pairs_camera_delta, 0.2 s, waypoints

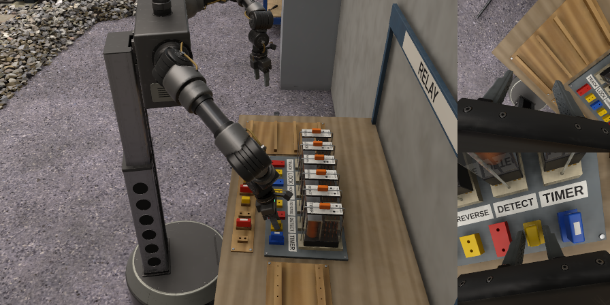R 176 257 1689, 34 77 54, -9 59 -80, 32. L 152 -330 2095, 12 77 63, 49 51 -71, 71. Base. Camera 1255, -3 -80 -60

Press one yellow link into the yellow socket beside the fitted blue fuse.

R: position x=+0 y=-1 z=-1 rotation rx=+0.1 ry=-0.2 rz=+0.3 grip=+3 | L: position x=+0 y=+0 z=+0 | base forward=+0 left=+0 turn_left=+0.0
